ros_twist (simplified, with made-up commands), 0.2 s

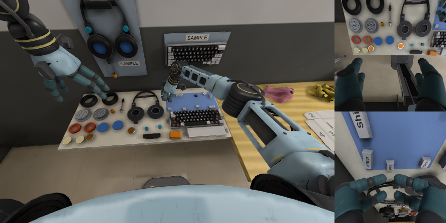R 598 -22 31, 1 36 -93, -100 3 0, 12, tips 19 -14 109, 19 14 109, -19 14 109, -19 -14 109. L 396 240 302, 0 0 -100, 0 -100 0, 112, tips 19 66 131, 19 -66 131, -19 -66 131, -19 66 131. Camera 126 -4 557, 57 -5 -82, -8 -100 0

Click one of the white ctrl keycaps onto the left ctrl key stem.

right_twist: {linear: {x: 0.002, y: 0.002, z: -0.005}, angular: {x: 0.00, y: 0.00, z: 0.00}}
right_gripper: {position: 0.012}
right_thumb: {thumb_x: 0.000, thumb_y: 0.000, thumb_z: 0.000}
right_index: {index_x: 0.000, index_y: 0.000, index_z: 0.000}
right_middle: {middle_x: 0.000, middle_y: 0.000, middle_z: 0.000}
right_ring: {ring_x: 0.000, ring_y: 0.000, ring_z: 0.000}
left_twist: {linear: {x: 0.000, y: 0.000, z: 0.000}, angular: {x: 0.00, y: 0.00, z: 0.00}}
left_gripper: {position: 0.112}
left_thumb: {thumb_x: 0.000, thumb_y: 0.000, thumb_z: 0.000}
left_index: {index_x: 0.000, index_y: 0.000, index_z: 0.000}
left_middle: {middle_x: 0.000, middle_y: 0.000, middle_z: 0.000}
left_ring: {ring_x: 0.000, ring_y: 0.000, ring_z: 0.000}
